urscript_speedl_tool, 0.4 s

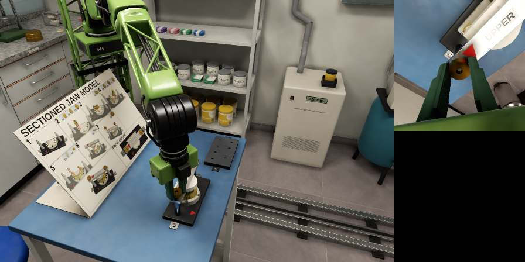R -56 562 512, 0 100 0, 77 0 64, 27. Base. Camera 1513, 0 57 82, 100 1 0

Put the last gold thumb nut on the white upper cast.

speedl(in_tool([0.000, 0.000, 0.000, 0.00, 0.00, 0.06]), a=5)
rq_move(151)
set_base([0.000, 0.000, 0.000])
